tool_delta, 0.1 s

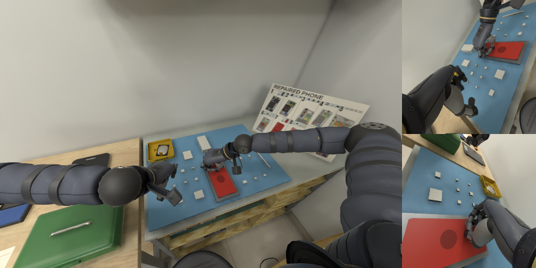R 43 548 342, -4 100 1, -98 -4 21, 0, tips 18 39 104, 20 51 106, 7 44 69, -10 40 61, -21 40 56. L -109 444 219, 0 100 0, -29 0 -96, 28, tips 16 -17 107, 16 -77 107, 6 -43 74, -10 -40 66, -21 -39 60. Base. Camera 1458, 0 68 73, 100 0 0

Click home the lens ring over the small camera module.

R500498491500500500501t500497502i499506502m499500503r500500502l500500502 L500499500500500500499t500500500i500500500m500500500r500499499l500500500 B500500500
